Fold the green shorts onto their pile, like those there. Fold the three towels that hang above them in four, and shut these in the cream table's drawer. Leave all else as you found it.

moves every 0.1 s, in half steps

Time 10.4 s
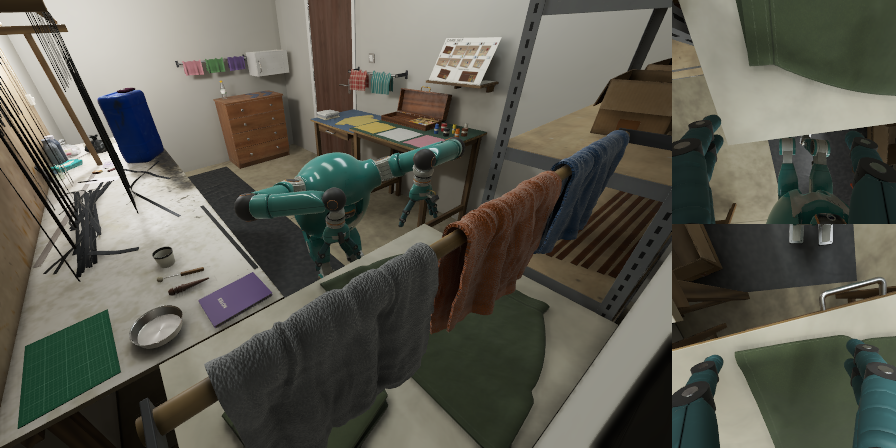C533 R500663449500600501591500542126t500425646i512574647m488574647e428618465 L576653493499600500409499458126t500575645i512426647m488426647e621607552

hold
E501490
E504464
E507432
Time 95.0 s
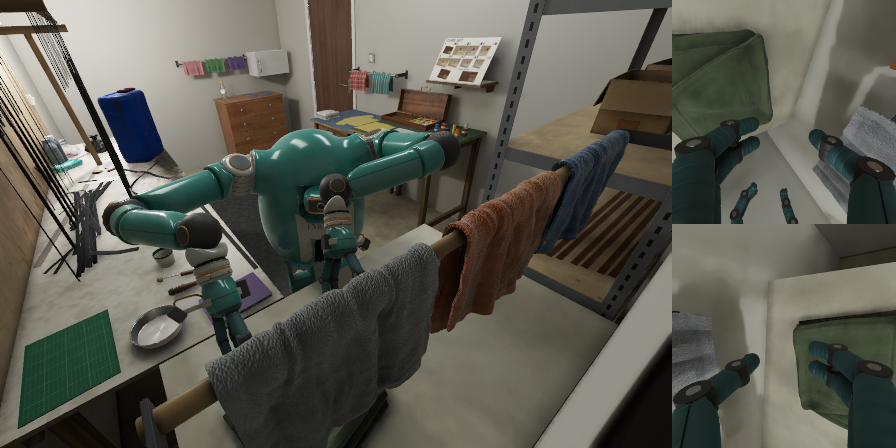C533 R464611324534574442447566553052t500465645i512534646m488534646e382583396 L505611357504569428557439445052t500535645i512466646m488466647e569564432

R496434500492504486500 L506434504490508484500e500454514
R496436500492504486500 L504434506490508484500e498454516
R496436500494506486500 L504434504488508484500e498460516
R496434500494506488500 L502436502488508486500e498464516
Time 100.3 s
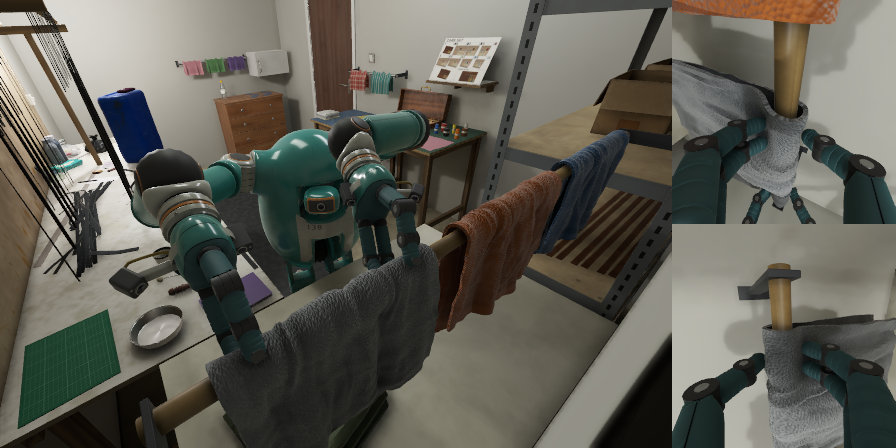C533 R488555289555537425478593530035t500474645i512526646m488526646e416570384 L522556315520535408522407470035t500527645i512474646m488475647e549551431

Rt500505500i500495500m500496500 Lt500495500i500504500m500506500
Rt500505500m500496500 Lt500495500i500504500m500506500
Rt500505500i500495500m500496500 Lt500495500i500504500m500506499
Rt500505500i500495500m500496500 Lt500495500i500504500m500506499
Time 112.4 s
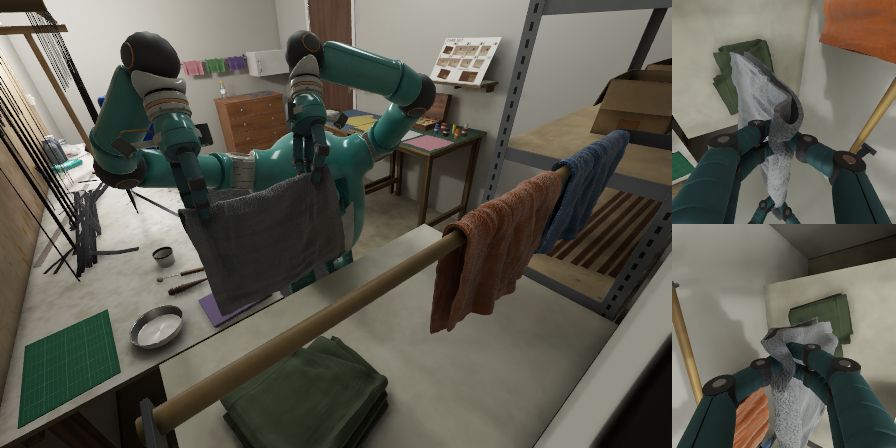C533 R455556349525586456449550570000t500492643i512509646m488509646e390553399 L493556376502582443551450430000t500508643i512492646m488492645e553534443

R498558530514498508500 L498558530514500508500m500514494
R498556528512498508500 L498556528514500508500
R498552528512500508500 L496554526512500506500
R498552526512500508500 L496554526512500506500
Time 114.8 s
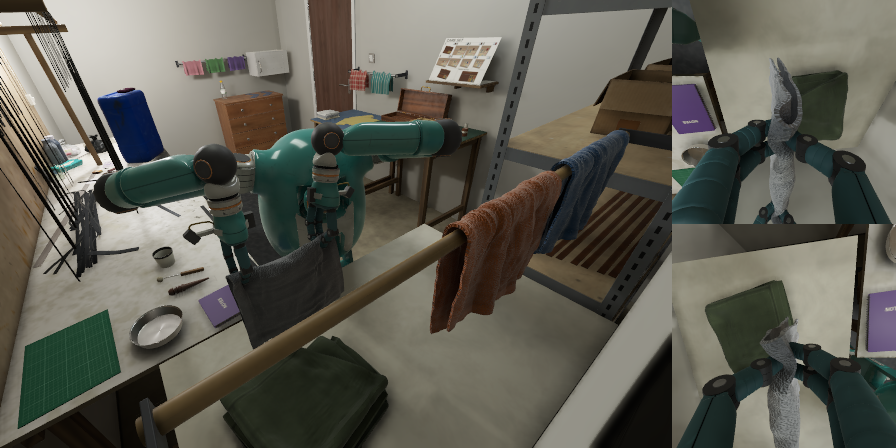C533 R454603366504599485442514580000t500492643i512509646m488509646e384567397 L492603393487596474558486420000t500508643i512492646m488492645e569558435

hold
hold
hold
hold
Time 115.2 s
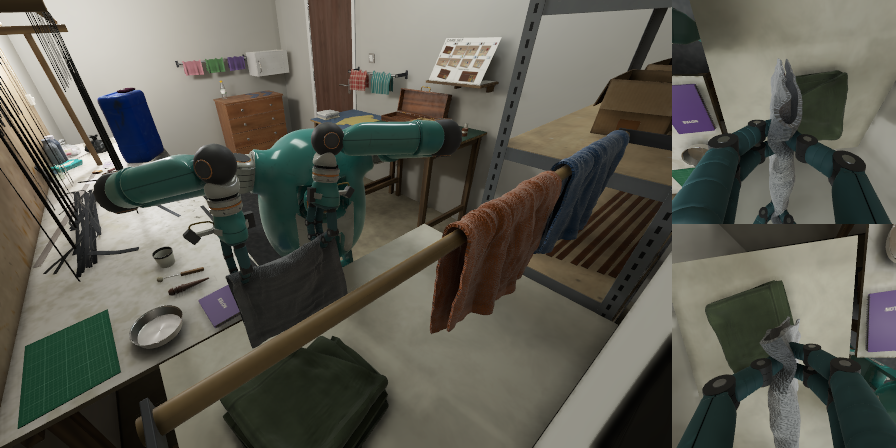C533 R454603366504599485442514580000t500492643i512509646m488509646e384567397 L492603393487596474558486420000t500508643i512492646m488492645e569558435

hold
hold
hold
hold
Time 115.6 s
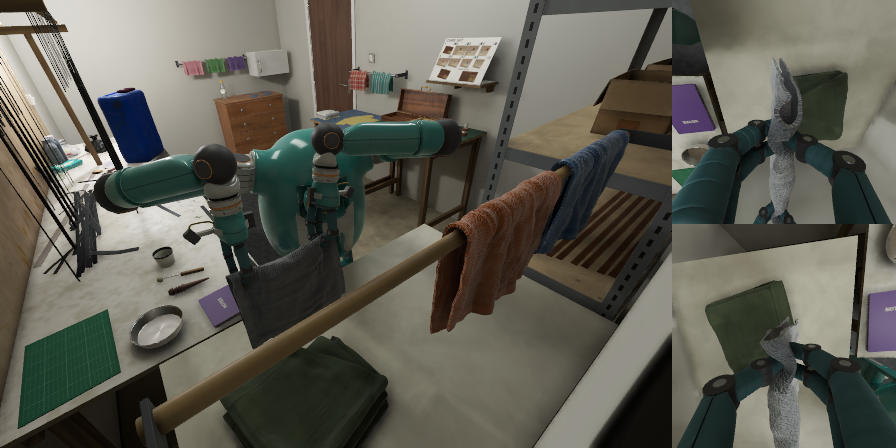C533 R454603366504599485442514580000t500492643i512509646m488509646e384567397 L492603393487596474558486420000t500508643i512492646m488492645e569558435

hold
hold
hold
hold
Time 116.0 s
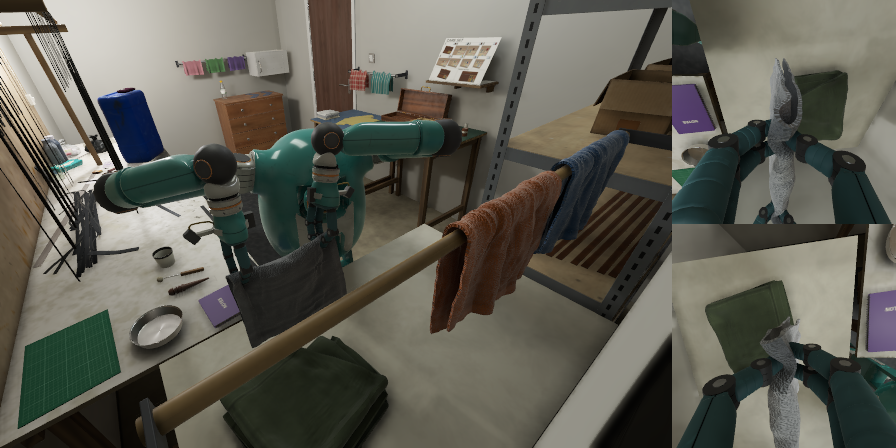C533 R454603366504599485442514580000t500492643i512509646m488509646e384567397 L492603393487596474558486420000t500508643i512492646m488492645e569558435

hold
B497499500
B488497500
B475494500
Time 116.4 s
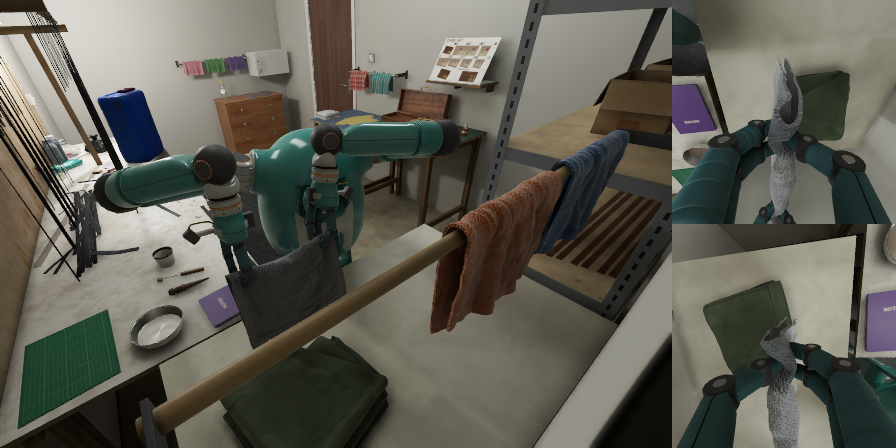C533 R453603368503599486442513580000t500492643i512509646m488509646e383567399 L491603395486596474558487420000t500508643i512492646m488492645e568558436

B462490500
B451487500
B444486501
B441486501
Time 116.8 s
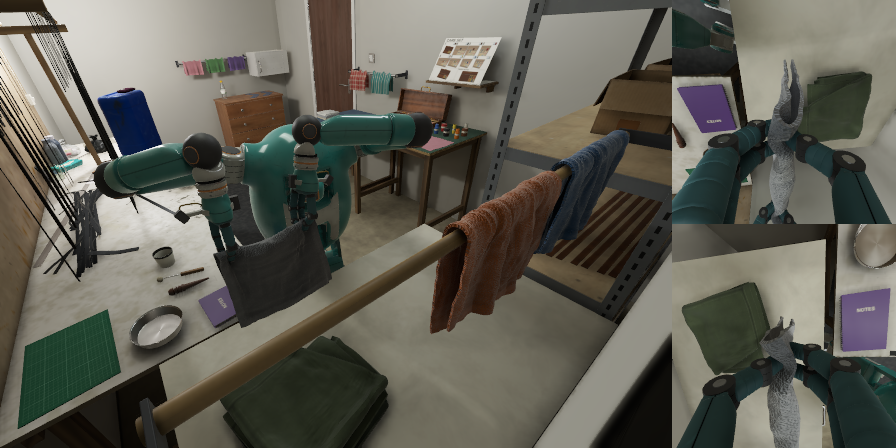C533 R440603387504599485442514580000t500492643i512509646m488509646e372567415 L477603414487596474558486420000t500508643i512492646m488492645e557558453

B443486500
B449487500
B458489500
R502502496 B469492500
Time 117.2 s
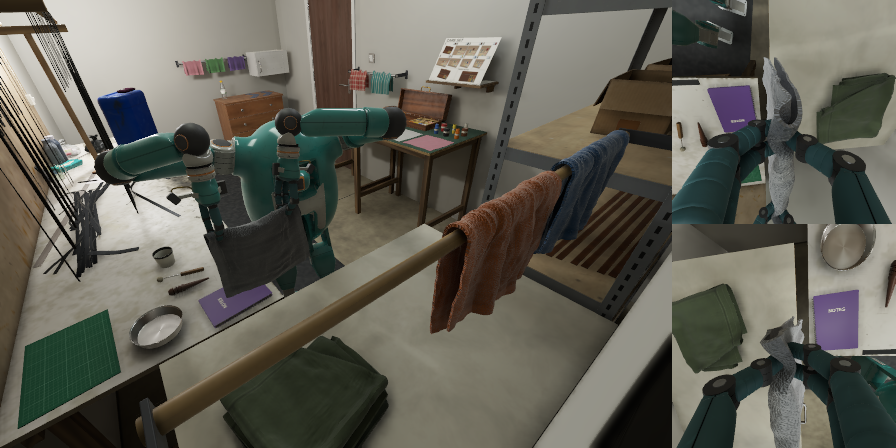C533 R427603405504599485442514580000t500492643i512509646m488509646e359567434 L465603433487596473558486420000t500508643i512492646m488492645e544558472

B482495500
hold
hold
hold
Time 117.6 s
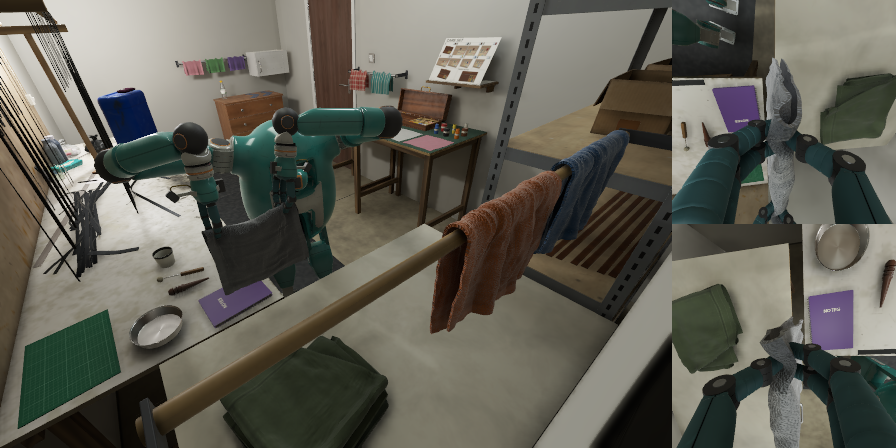C533 R426603407504599485442514580000t500492643i512509646m488509646e356567438 L464603434487596474558486420000t500508643i512492646m488492645e541558476

hold
hold
hold
hold
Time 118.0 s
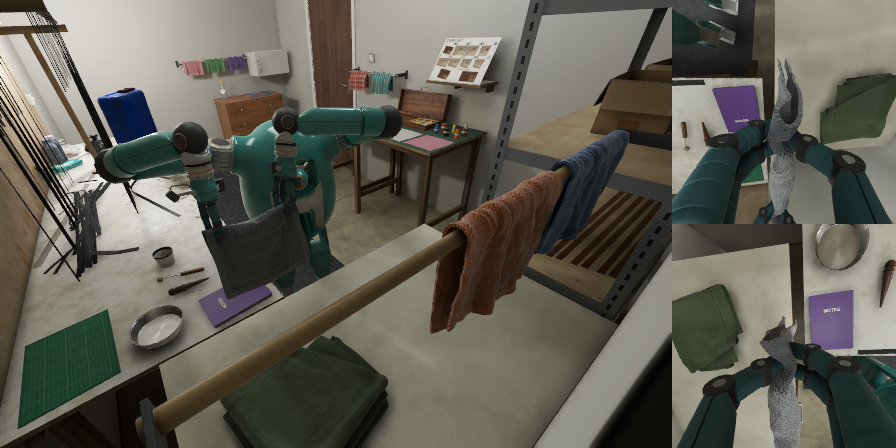C533 R426603407504599485442514580000t500492643i512509646m488509646e356567438 L464603435487596474558486420000t500508643i512492646m488492645e541558476

hold
hold
hold
hold
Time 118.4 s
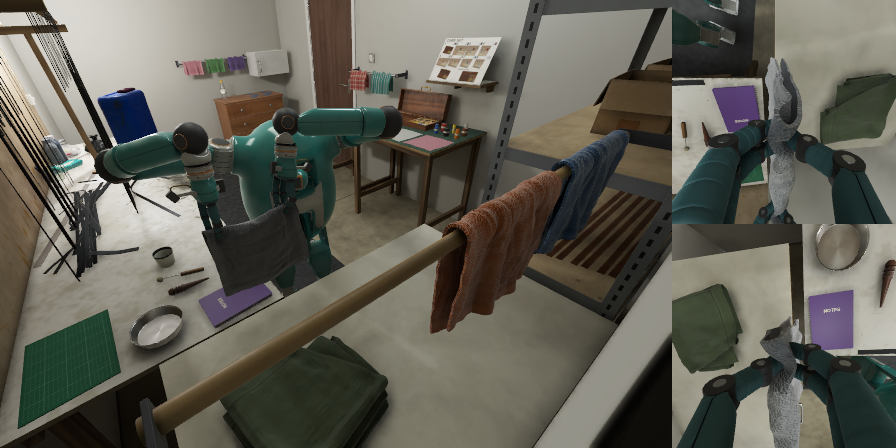C533 R426603407504599485442514580000t500492643i512509646m488509646e356567438 L464603434487596474558486420000t500508643i512492646m488492645e541558476

E501508
E504532
E509565
E513596
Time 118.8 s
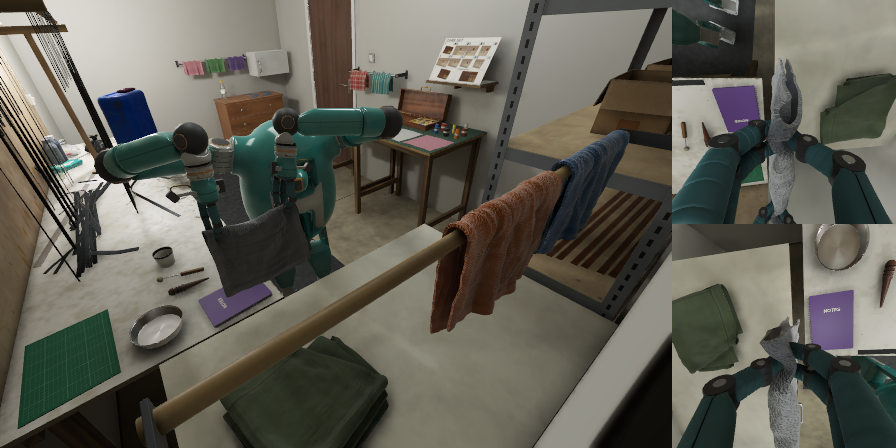C533 R426603407504599485442514580000t500492643i512509646m488509646e356567438 L464603434487596474558486420000t500508643i512492646m488492645e541558476

E515613
E515611
E512589
E507555
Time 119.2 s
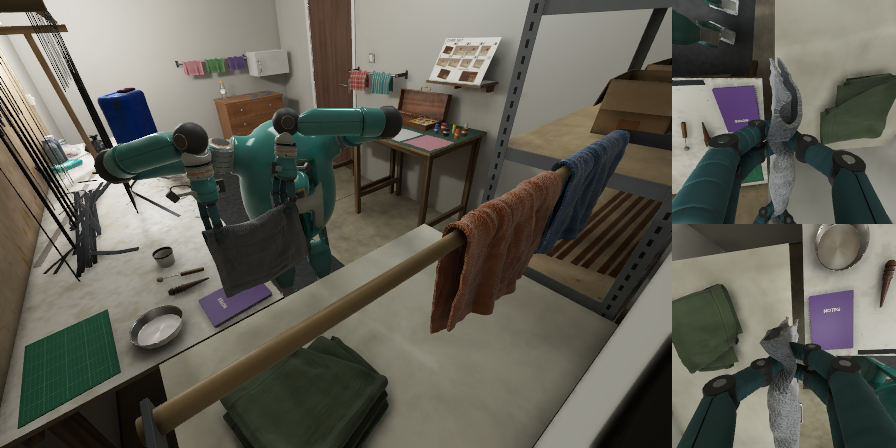C533 R426603407504599485442514580000t500492643i512509646m488509646e356567438 L464603434487596474558486420000t500508643i512492646m488492645e541558476

hold
hold
hold
hold
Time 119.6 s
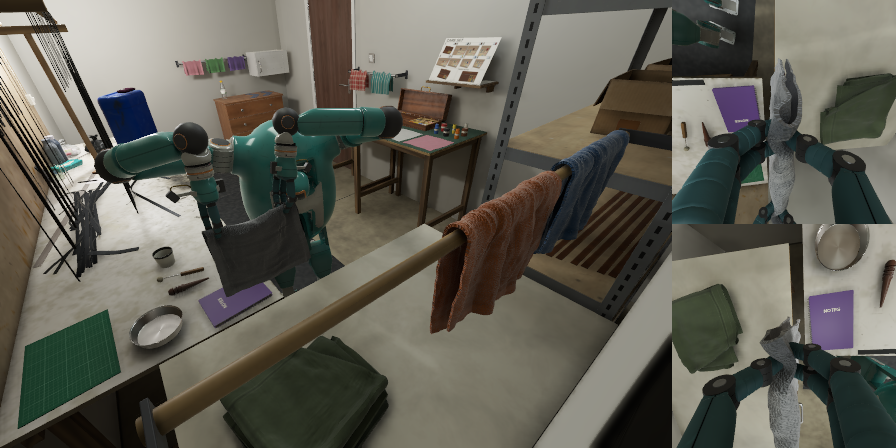C533 R426603407504599485442514580000t500492643i512509646m488509646e356567438 L464603434487596474558486420000t500508643i512492646m488492645e541558476

hold
hold
hold
hold
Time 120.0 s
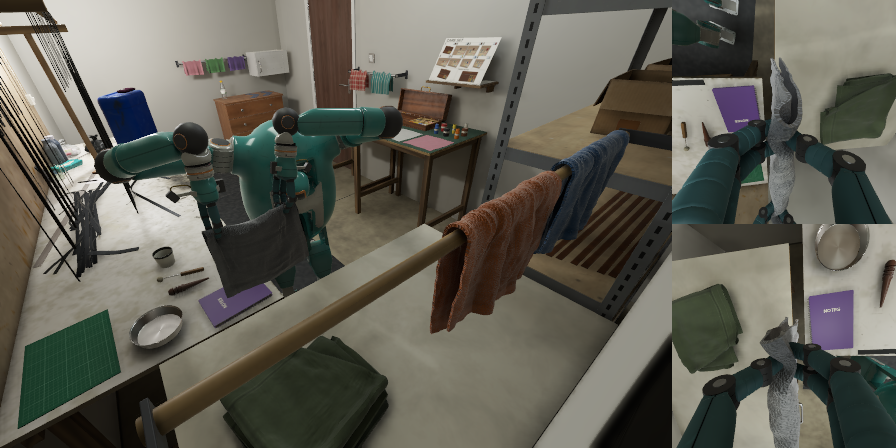C533 R426603407504599485442514580000t500492643i512509646m488509646e356567438 L464603434487596474558486420000t500508643i512492646m488492645e541558476

hold
hold
hold
hold
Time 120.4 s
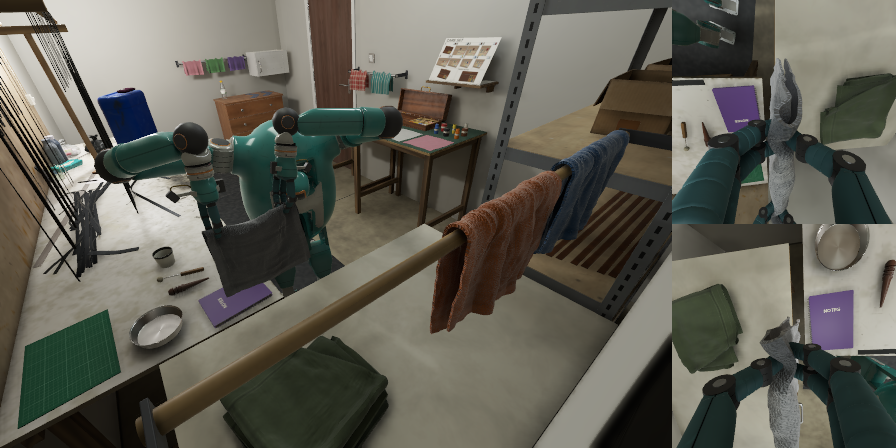C533 R426603407504599485442514580000t500492643i512509646m488509646e356567438 L464603434487596474558486420000t500508643i512492646m488492645e541558476

hold
hold
hold
hold
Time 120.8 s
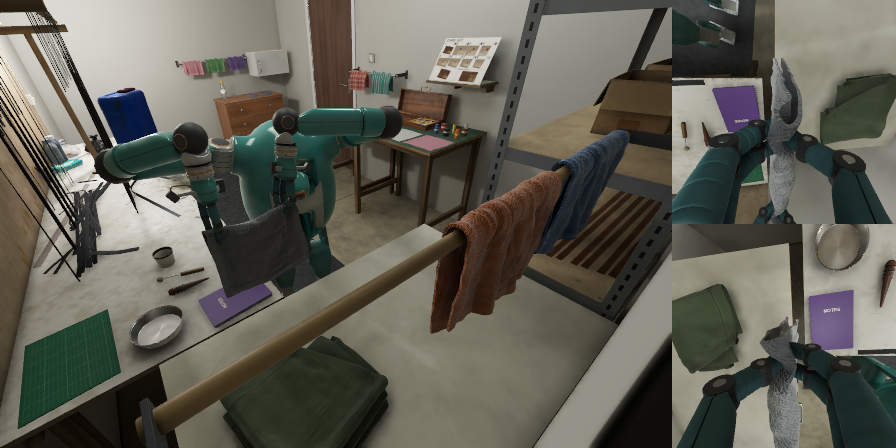C533 R426603407504599485442514580000t500492643i512509646m488509646e356567438 L464603434487596474558486420000t500508643i512492646m488492645e541558476

hold
hold
hold
hold
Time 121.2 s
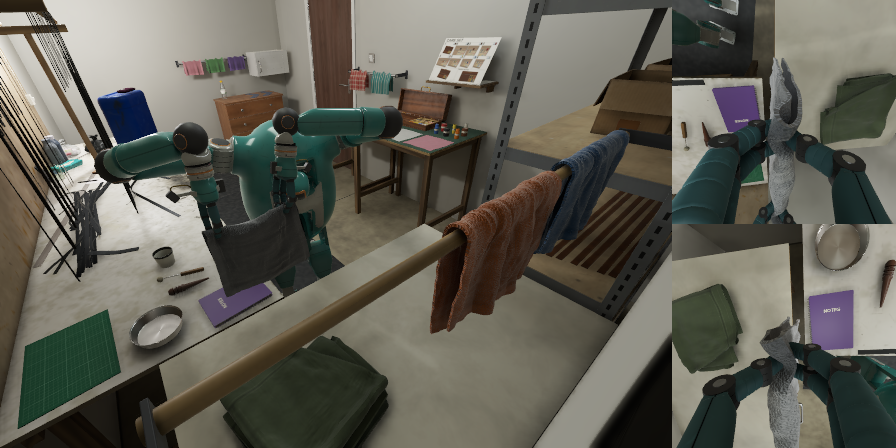C533 R426603407504599485442514580000t500492643i512509646m488509646e356567438 L464603434487596474558486420000t500508643i512492646m488492645e541558476

hold
hold
hold
hold
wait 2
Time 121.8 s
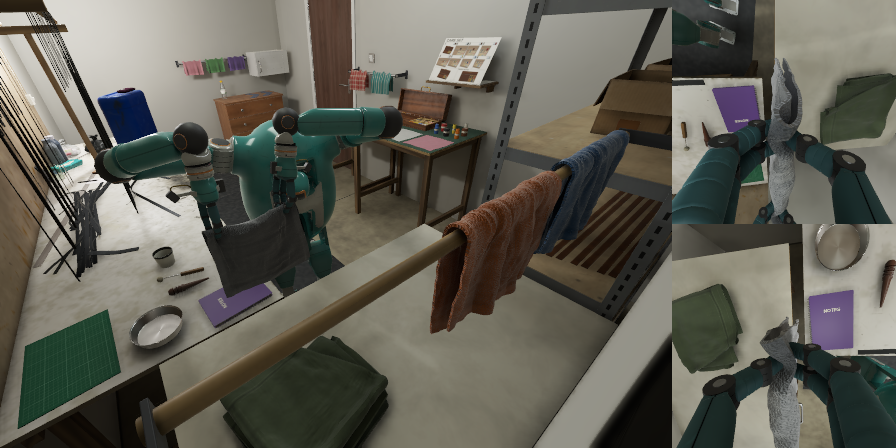C533 R426603407504599485442514580000t500492643i512509646m488509646e356567438 L464603434487596474558486420000t500508643i512492646m488492645e541558476

R505500492 L505500494
R511502485 L513502485
R523506470498500498500 L525506470498500498500
R534508457498500496500 L534508457496500498500
